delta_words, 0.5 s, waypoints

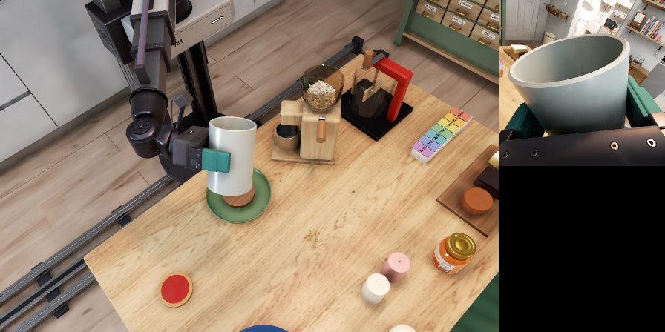R -82 593 427, 97 0 -26, -21 -56 -80, 90. Camera 954, -7 83 55, 100 8 0

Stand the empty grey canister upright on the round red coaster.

R left 146 near 131 tipaway 26 cw 3 tipright 8 close 10
